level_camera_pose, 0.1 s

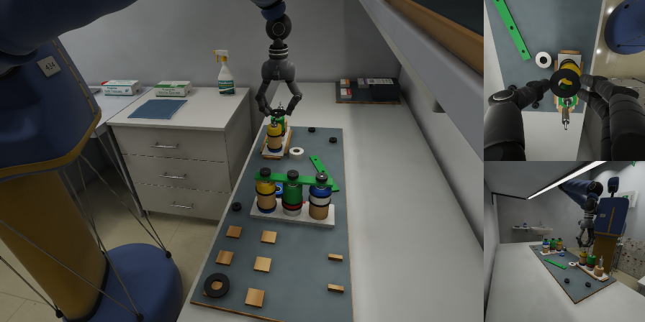R 93 412 912, -1 100 -1, -97 -1 26, 49, tips 0 -36 176, 15 36 178, -15 34 178. Camera 600, -5 56 83, 100 8 0
R523603478499600499403499526049t500500500i500500500m500500500

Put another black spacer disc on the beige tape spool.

R526603492499600500403499526034t500510498i500491498m500492498
